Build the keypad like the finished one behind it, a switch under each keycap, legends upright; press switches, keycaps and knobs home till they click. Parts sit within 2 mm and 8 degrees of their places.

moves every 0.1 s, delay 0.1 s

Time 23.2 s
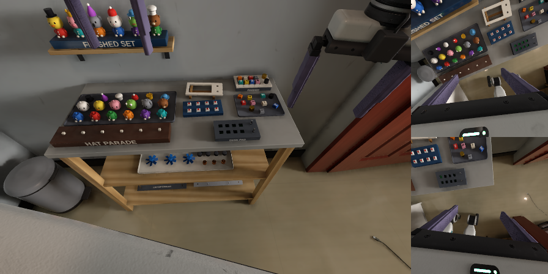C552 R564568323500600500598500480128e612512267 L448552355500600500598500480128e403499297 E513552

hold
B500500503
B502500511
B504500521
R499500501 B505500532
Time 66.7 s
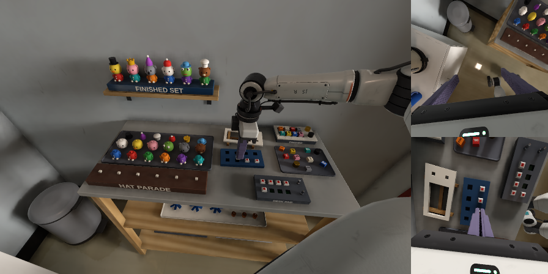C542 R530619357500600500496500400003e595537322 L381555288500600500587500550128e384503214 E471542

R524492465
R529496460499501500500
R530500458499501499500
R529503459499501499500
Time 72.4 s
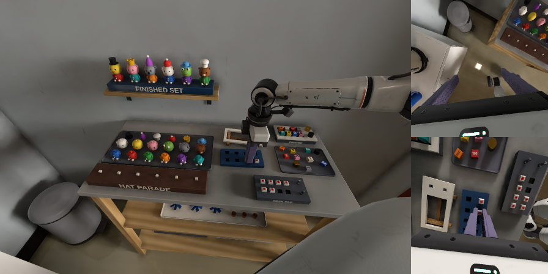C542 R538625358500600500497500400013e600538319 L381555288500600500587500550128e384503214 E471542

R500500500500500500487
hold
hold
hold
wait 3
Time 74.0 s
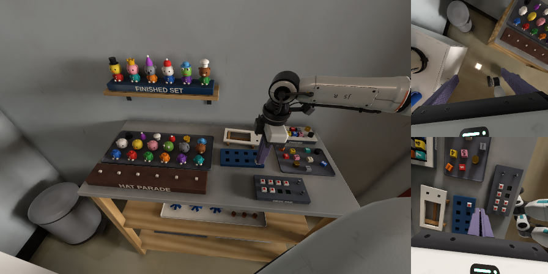C542 R546615345500600501495501400003e610537311 L381555288500600500587500550128e384503214 E471542

R526502459499501499500
R524505463
R517510473499501500500
R510514484
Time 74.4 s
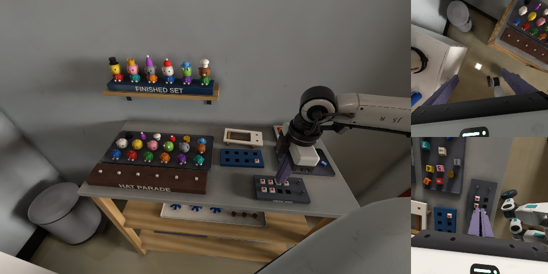C542 R557617328500600501494501400003e622540295 L381555288500600500587500550128e384503214 E471542

R504511493
R501507498
R500503500
R500501500
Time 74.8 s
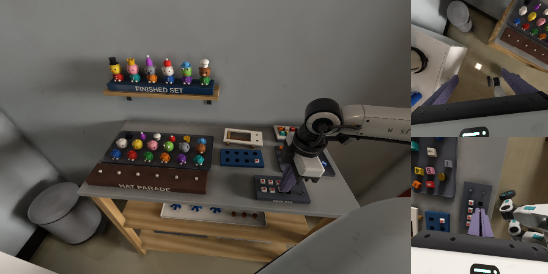C542 R559621326500600500493500400003e624540291 L381555288500600500587500550128e384503214 E471542

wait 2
R500502500
R500503500
R500504500
R500505500
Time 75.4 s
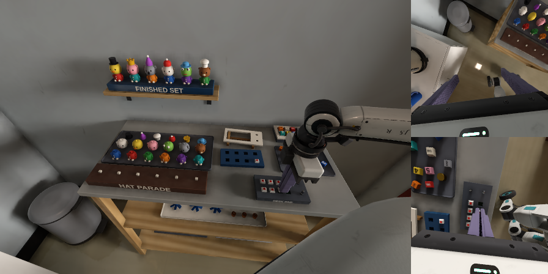C542 R559622326500600500493500400003e624540292 L381555288500600500587500550128e384503214 E471542

R500507500
R500509500
R500512500
R500516500
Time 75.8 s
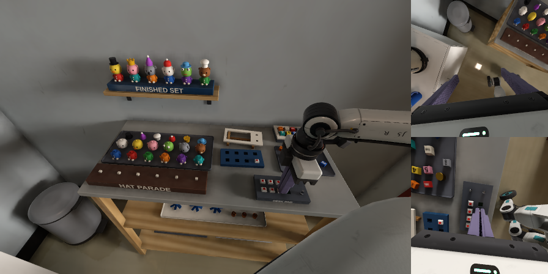C542 R559623326500600500493500400003e624540292 L381555288500600500587500550128e384503215 E471542

R501516500
R501516500
hold
hold
R500508500
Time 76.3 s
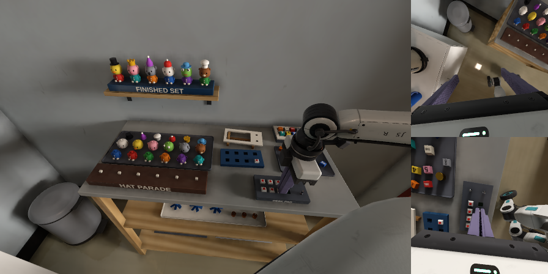C542 R559624326500600501493501400003e624540293 L381555288500600500587500550128e384503215 E471542

R500502500499500500510
R500500500500500500500
hold
hold
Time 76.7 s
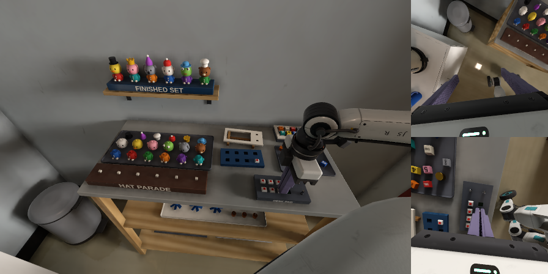C542 R559623326500600500493500400010e624540292 L381555288500600500587500550128e384503214 E471542

hold
hold
hold
R500491500
R500483501
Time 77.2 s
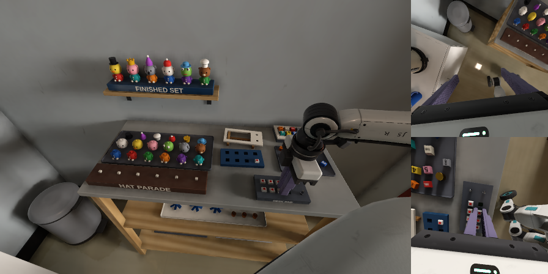C542 R559623325500600500493500400013e624540292 L381555288500600500587500550128e384502214 E471542

R498484505
R496491512
R492496523
R488498533500499500500
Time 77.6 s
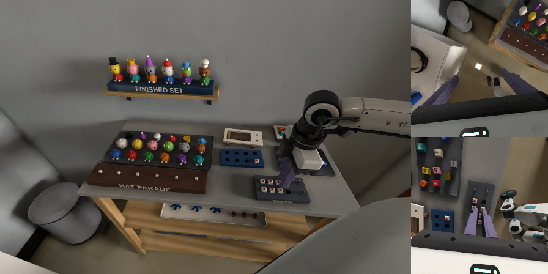C542 R557617330500600500493500400013e623540293 L381555288500600500587500550128e384503214 E471542

R486499539
R485500541500499500500e477493531 Le500500499
R486501541
R487501538501499500500
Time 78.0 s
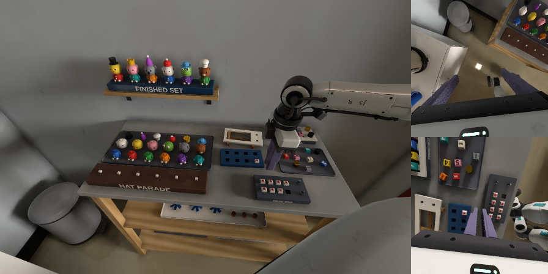C542 R551617347500600500495500400013e615538306 L381555288500600500587500550128e384502214 E471542

R491506526
R495509516
R498508507
R500506502
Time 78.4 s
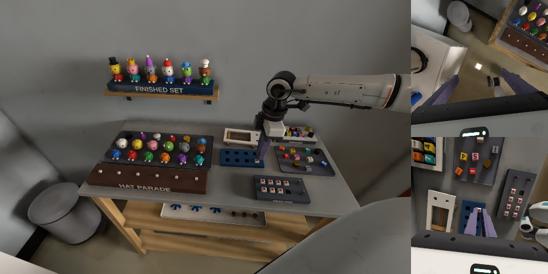C542 R547619357500600500495500400013e607537314 L381555288500600500587500550128e384502214 E471542

R500504500
hold
hold
hold
R500505500500499500500
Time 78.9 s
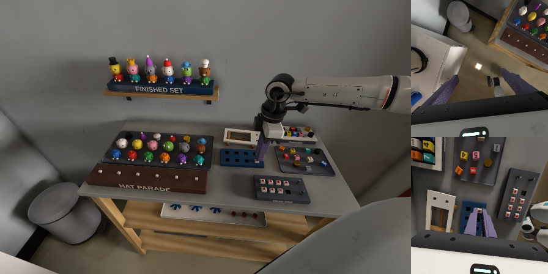C542 R547621357500600500495500400013e606537314 L381555288500600500587500550128e384502214 E471542

R500511499
R500510499
R500505500
R500502500
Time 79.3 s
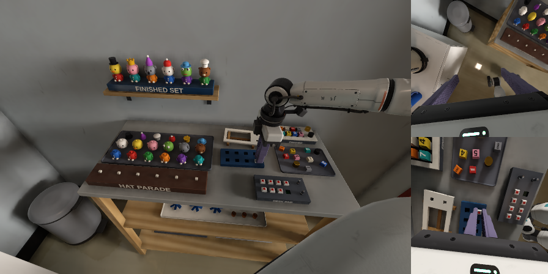C542 R547624357500600500496500400013e606538314 L381555288500600500587500550128e384502214 E471542

R500501500
hold
R500500500500500500487
hold
hold
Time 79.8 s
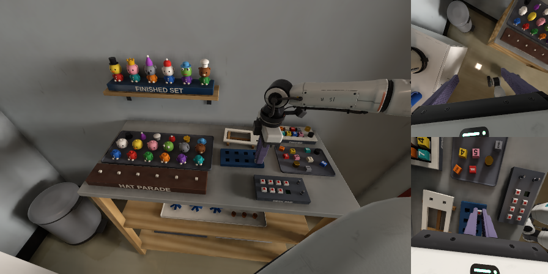C542 R547625357500600500496500400013e606538315 L381555288500600500587500550128e384502214 E471542

hold
hold
hold
R500493500
R501486499
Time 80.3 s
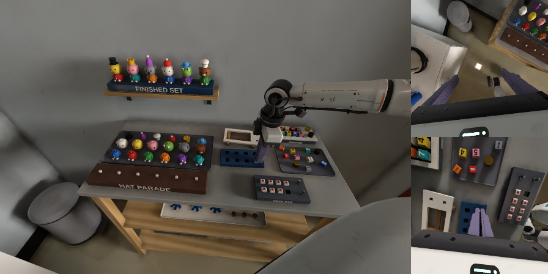C542 R547625357500600500496500400003e606538315 L381555288500600500587500550128e384502214 E471542

R503482495
R507481488
R513485477
R518492466500501500500
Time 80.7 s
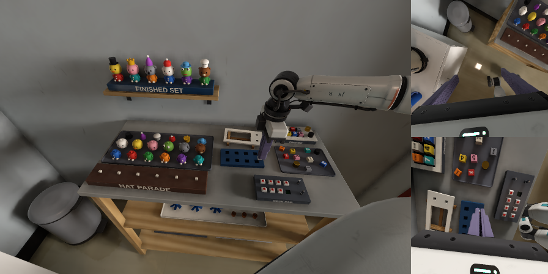C542 R549617354500600500496500400003e609537312 L381555288500600500587500550128e384502214 E471542

R521497460500502500500
R523500458
R522502459499501500500
R520505463499501500500
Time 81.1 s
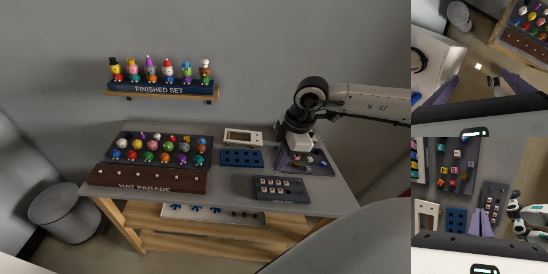C542 R558615338500600501495501400003e621539297 L381555288500600500587500550128e384502214 E471542

R515510473e511507473
R509513484499501499500
R504511493
R501508498
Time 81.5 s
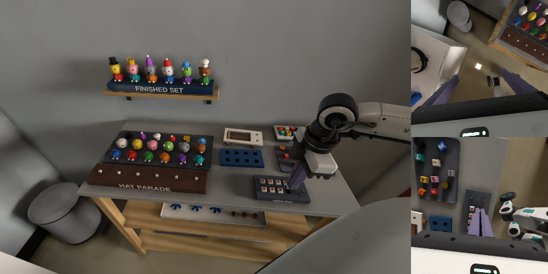C542 R565618326500600501493501400003e627542285 L381555288500600500587500550128e384502214 E471542

hold
R500501500
hold
hold
R500502500
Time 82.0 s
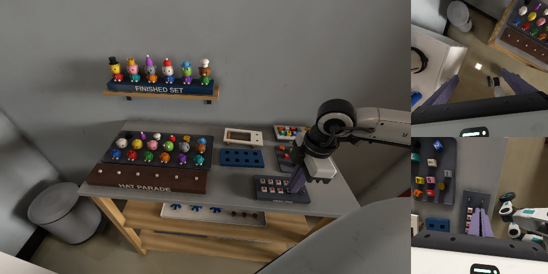C542 R565621325501600500493500400003e627542285 L381555288500600500587500550128e384502214 E471542

R499503500
R499504500
R500505500
R500507500
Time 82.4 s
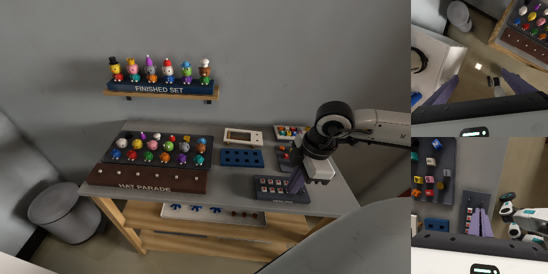C542 R565622325501600500493500400003e627541285 L381555288500600500587500550128e384502214 E471542

R500509500
R500512500
R500516500
R500516500
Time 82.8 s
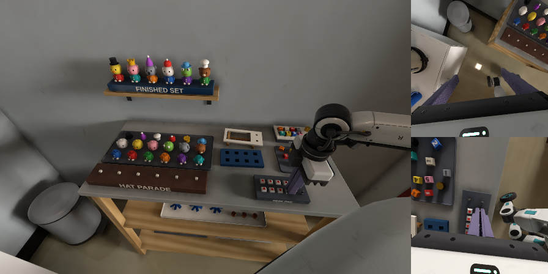C542 R565623326501600501493501400003e627541286 L381555288500600500587500550128e385503215 E471542

R501516499
hold
hold
R500508500
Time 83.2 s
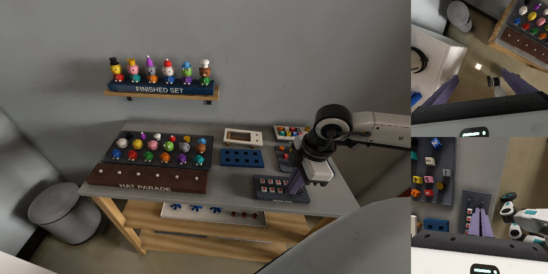C542 R565623326500600501493501400003e627541286 L381555288500600500587500550128e385503215 E471542

R500501500499500500510
R500500500
hold
hold
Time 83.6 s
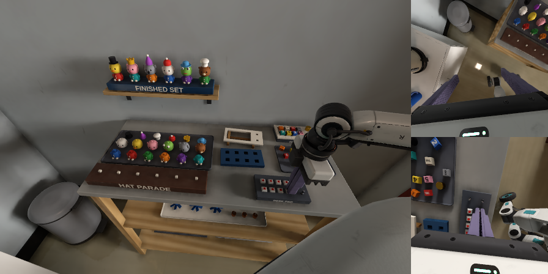C542 R565623325500600500493500400003e627541285 L381555288500600500587500550128e384502214 E471542

R500500500
hold
hold
hold
R500491500499500497500
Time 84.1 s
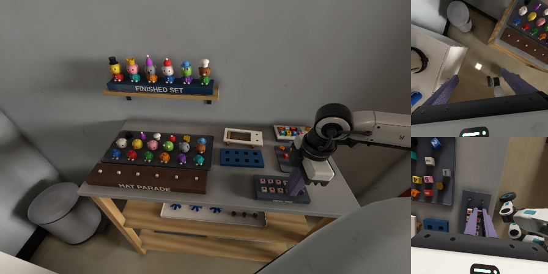C542 R565623325500600500493500400013e627541285 L381555288500600500587500550128e384502214 E471542

R500483501499500494540
R498486506500500496540
R495493513500500499540
R491496525500501500540
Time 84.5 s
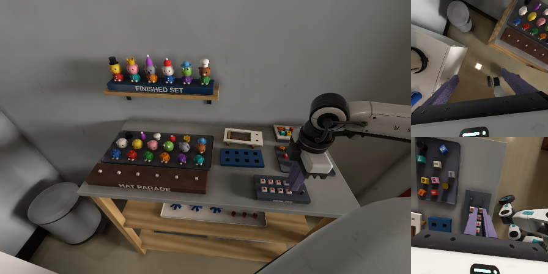C542 R564618327506600500493500400013e625541289 L381555288500600500587500550128e384502214 E471542

R487496536500502499540
R484498542500502500540
R483500545500501500540e476493534
R484500546500501500531e473491533 Le500498500
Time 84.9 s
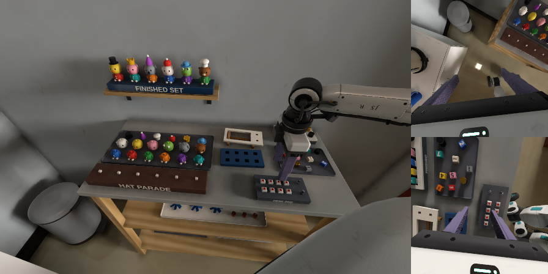C542 R558617343506600499490500400077e618539302 L381555288500600500587500550128e384502214 E471542

R483500546501502500500e472492530
R483499546e471496528
R483500545501501500500e469497526
R484501545501502500500e466497525
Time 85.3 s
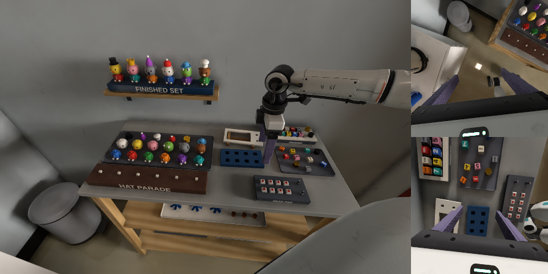C542 R550617363506600499488499401098e605536316 L381555288500600500587500550128e384502214 E471542

R484502545501502500500e463499524
R484503544e462501521
R486507540501501500500
R490509529
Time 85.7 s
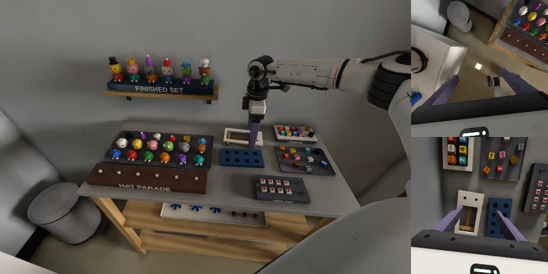C542 R542617383506600498486499401098e588535326 L381555288500600500587500550128e384502214 E471542

R494510518501501500500
R498508509
R500506502
R501504500
